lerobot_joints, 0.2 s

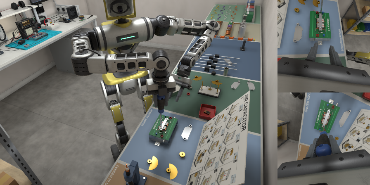R joints 97 10 -93 78 -83 90 84, 468 10 219, 0 0 -100, 26 97 0, 33. L joints 54 76 -85 135 -122 31 6, 345 143 112, 36 -61 -71, -86 -52 0, 34. Torso joints 441. Base. Camera 1045 -276 772, -76 25 -60, 37 93 -7
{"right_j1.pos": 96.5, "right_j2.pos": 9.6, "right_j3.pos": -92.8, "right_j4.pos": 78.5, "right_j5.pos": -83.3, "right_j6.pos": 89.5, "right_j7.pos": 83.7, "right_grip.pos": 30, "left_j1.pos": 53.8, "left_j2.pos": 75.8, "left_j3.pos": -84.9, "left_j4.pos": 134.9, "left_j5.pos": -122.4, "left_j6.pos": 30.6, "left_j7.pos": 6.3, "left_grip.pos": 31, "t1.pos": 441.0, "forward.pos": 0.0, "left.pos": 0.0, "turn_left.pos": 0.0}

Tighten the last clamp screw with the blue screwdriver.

{"right_j1.pos": 95.8, "right_j2.pos": 9.4, "right_j3.pos": -91.8, "right_j4.pos": 78.4, "right_j5.pos": -84.0, "right_j6.pos": 90.2, "right_j7.pos": 57.0, "right_grip.pos": 21, "left_j1.pos": 53.7, "left_j2.pos": 75.8, "left_j3.pos": -84.9, "left_j4.pos": 134.9, "left_j5.pos": -122.4, "left_j6.pos": 30.6, "left_j7.pos": 6.3, "left_grip.pos": 31, "t1.pos": 441.1, "forward.pos": 0.0, "left.pos": 0.0, "turn_left.pos": 0.0}
